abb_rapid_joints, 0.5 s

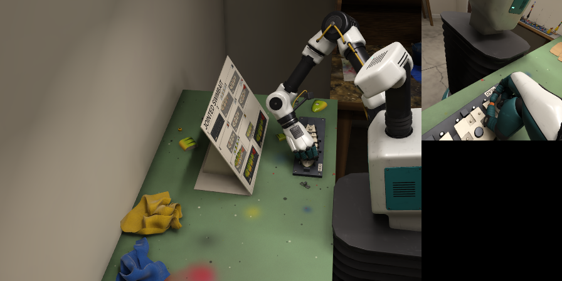R joints -30 130 116 -28 65 70, 268 -240 27, -34 -12 -93, -49 87 7, 0, tips 18 35 106, 19 55 109, 6 44 68, -10 41 61, -21 40 55. Torso joints 204. Base. Camera 254 1165 1226, 20 -75 -63, -98 -21 -5
MoveAbsJ [-30.1,129.7,116.5,-27.8,64.6,69.6], vmax, fine, tool0;
g_MoveTo 0.2;
Set_thumb [17.8,34.6,105.6];
Set_index [18.5,55.4,108.8];
Set_middle [6.2,44.2,67.9];
Set_ring [-9.9,41.0,60.8];
Set_little [-21.4,40.2,54.7];
Set_torso [203.6];
Set_base [0.0,0.0,0.0];

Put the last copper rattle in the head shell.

MoveAbsJ [-30.9,129.9,116.2,-27.8,64.1,69.1], vmax, fine, tool0;
g_MoveTo 0.0;
Set_thumb [17.6,35.8,104.5];
Set_index [18.6,52.9,107.5];
Set_middle [6.2,44.2,67.8];
Set_ring [-10.1,41.2,61.3];
Set_little [-21.0,40.2,54.5];
